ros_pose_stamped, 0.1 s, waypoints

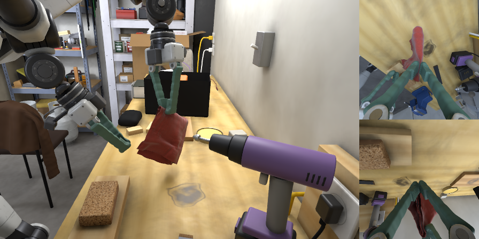R 528 -15 1006, 57 15 -81, -26 97 0, 0. L 644 18 1096, 8 -26 -96, 75 -63 23, 2. Camera 662 -543 1309, 2 92 -39, 100 -2 2
right_pose: {position: {x: 0.5280, y: -0.0147, z: 1.0062}, orientation: {x: -0.123, y: 0.943, z: 0.040, w: 0.306}}
right_gripper: {position: 0.0000}
left_pose: {position: {x: 0.6442, y: 0.0182, z: 1.0962}, orientation: {x: 0.901, y: 0.412, z: -0.017, w: 0.134}}
left_gripper: {position: 0.0023}

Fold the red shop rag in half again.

right_pose: {position: {x: 0.5278, y: -0.0147, z: 1.0059}, orientation: {x: -0.122, y: 0.943, z: 0.041, w: 0.305}}
right_gripper: {position: 0.0002}
left_pose: {position: {x: 0.6483, y: -0.0082, z: 1.0955}, orientation: {x: 0.950, y: 0.270, z: 0.011, w: 0.154}}
left_gripper: {position: 0.0000}
